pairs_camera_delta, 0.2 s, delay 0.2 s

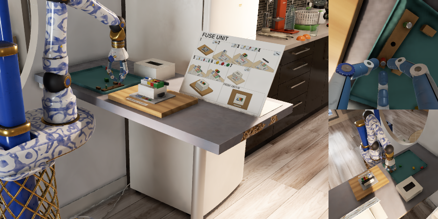R -212 -148 1898, -1 93 36, -72 -26 64, 17, tips 0 -17 147, 14 8 147, -14 8 147. Base. Camera 614, 1 -93 -37

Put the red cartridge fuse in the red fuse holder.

position x=+0 y=+13 z=+5 rotation rx=+0.1 ry=+0.0 rz=-0.1 grip=-17 thumb thumb_x=+0 thumb_y=+8 thumb_z=+0 index index_x=-7 index_y=-5 index_z=+0 middle middle_x=+8 middle_y=-4 middle_z=+0 | base forward=+0 left=+0 turn_left=+0.0
